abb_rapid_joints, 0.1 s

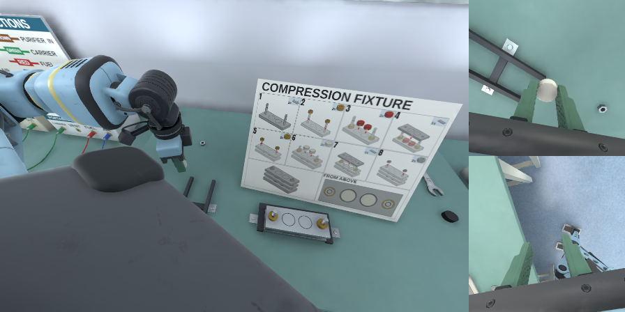R joints 127 85 -83 134 101 -101 -69, 339 -371 172, 1 -1 -100, -87 -49 -1, 41. L joints 96 86 -71 140 -93 89 13, 324 353 83, 1 0 -100, 65 76 1, 26. Torso joints 393. Base. Head 39 50. Camera 179 48 472, 51 40 -76, 62 -78 0
T_ROB_R: MoveAbsJ [127.2,85.4,-83.5,134.4,100.8,-100.6,-69.1], vmax, fine, tool0;
T_ROB_R: g_MoveTo 41.2;
T_ROB_L: MoveAbsJ [96.4,86.3,-70.8,140.1,-93.1,89.2,13.1], vmax, fine, tool0;
T_ROB_L: g_MoveTo 26.2;
Set_torso [392.8];
Set_base [0.0,0.0,0.0];
Set_head [38.6,49.8];

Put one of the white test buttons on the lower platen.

T_ROB_R: MoveAbsJ [127.5,85.4,-83.2,134.4,101.1,-100.8,-69.1], vmax, fine, tool0;
T_ROB_L: MoveAbsJ [103.4,75.8,-75.9,141.7,-92.9,92.4,21.3], vmax, fine, tool0;
T_ROB_L: g_MoveTo 0.5;
Set_torso [390.9];
Set_base [0.3,-0.1,0.0];
